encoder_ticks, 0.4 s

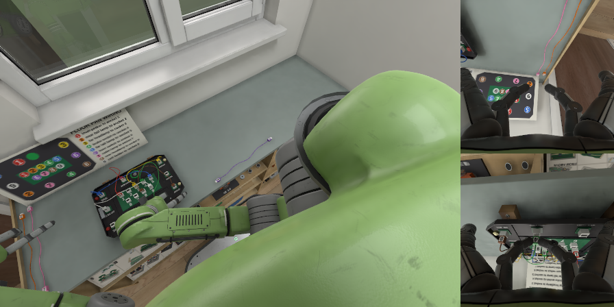R joints -58 -37 78 61 10 -111 5, 377 69 49, 46 -10 -88, 8 99 -7, 126, tips 18 -98 131, 18 104 128, -18 8 144, -18 -15 146. L joints 39 -13 47 95 60 -128 -67, 473 436 148, 49 8 -87, -17 99 0, 126, tips 18 98 131, 18 -104 128, -18 -21 146, -18 22 146. Torso joints 638. Base. Camera 84 -38 727, 39 -29 -87, -60 -80 0
1385,1628,2931,2740,2158,782,2102,126,18,-98,131,18,104,128,-18,8,144,-18,-15,146,2490,1897,2587,3128,2730,595,1283,126,18,98,131,18,-104,128,-18,-21,146,-18,22,146,638,0,0,2048

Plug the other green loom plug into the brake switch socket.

1386,1631,2926,2736,2156,789,2100,126,18,-98,131,18,104,128,-18,-6,138,-18,-2,141,2490,1898,2588,3128,2730,595,1283,126,18,98,131,18,-104,128,-18,-22,146,-18,22,146,638,0,0,2048
